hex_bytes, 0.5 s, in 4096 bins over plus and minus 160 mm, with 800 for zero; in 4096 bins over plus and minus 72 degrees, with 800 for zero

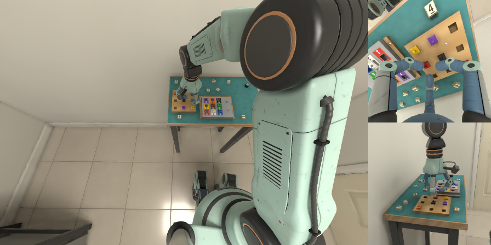R 30 585 400, 0 100 -1, -49 1 87, 27, tips 0 -21 133, 19 11 132, -18 11 132. Base. Camera 1429, 0 91 41, 100 0 0

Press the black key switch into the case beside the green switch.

8FC8DF879800800800D08800800800800800800800800800800800800
